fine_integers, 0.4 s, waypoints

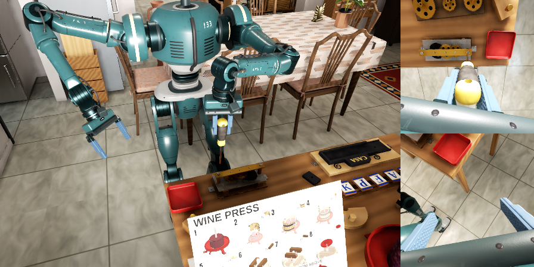R 339 -351 177, 36 36 -86, 71 -70 0, 110. L 487 -3 277, 3 -1 -100, -24 -97 1, 33. Base. Camera 1154 -261 816, -76 21 -61, 28 96 -1
33872,-35134,17726,-26263,-10953,-7274,11000,48713,-276,27691,31095,-3766,467,3276,0,0,0

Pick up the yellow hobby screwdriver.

33869,-35091,17733,-26259,-10955,-7264,11000,48725,-718,26079,31187,-3789,221,0,-12,24,1
